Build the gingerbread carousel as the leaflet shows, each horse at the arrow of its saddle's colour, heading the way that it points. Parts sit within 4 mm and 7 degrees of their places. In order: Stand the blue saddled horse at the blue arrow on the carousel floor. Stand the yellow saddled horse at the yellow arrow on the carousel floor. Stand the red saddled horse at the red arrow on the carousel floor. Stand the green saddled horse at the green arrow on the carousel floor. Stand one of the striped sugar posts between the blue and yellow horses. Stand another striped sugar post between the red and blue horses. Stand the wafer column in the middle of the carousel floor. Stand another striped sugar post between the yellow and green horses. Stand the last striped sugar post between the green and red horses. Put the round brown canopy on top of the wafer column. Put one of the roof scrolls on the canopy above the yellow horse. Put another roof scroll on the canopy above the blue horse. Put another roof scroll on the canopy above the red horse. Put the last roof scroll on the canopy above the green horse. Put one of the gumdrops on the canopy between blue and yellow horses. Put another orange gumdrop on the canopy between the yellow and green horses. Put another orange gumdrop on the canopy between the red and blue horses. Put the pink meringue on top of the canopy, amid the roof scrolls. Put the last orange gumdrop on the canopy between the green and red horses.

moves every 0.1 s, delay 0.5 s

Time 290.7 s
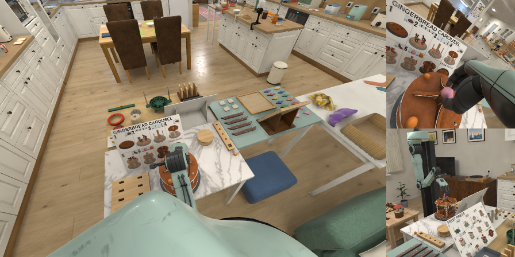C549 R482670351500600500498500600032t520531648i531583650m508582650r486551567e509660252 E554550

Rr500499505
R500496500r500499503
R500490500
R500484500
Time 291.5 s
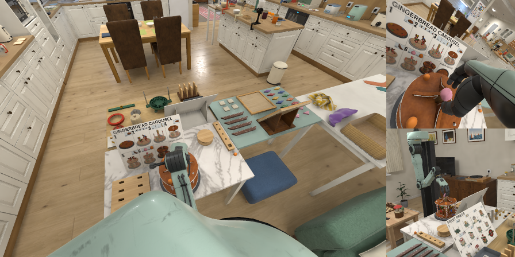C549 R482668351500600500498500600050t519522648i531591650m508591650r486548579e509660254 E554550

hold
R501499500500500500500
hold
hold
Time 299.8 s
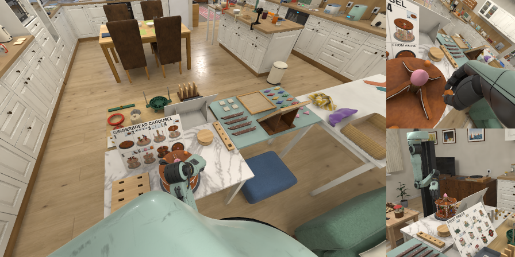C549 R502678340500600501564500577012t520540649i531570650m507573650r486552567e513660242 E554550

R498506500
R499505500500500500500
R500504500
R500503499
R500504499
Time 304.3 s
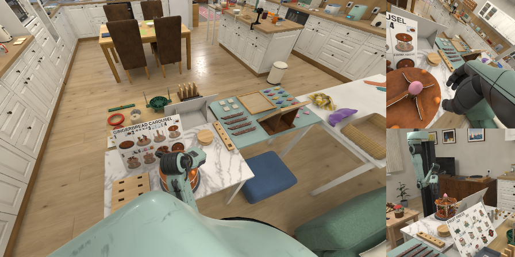C549 R501662341500600500563500577038t519528649i531585650m508584650r486549579e509660253 E554550

hold
hold
hold
hold
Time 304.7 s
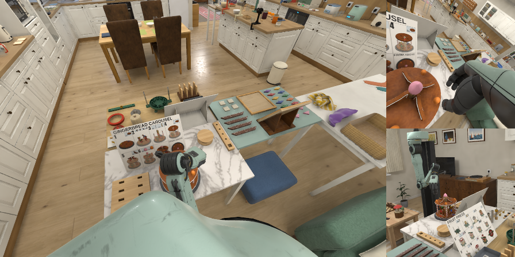C549 R501662341500600500563500577038t519528649i531585650m508584650r486549579e509660253 E554550

done
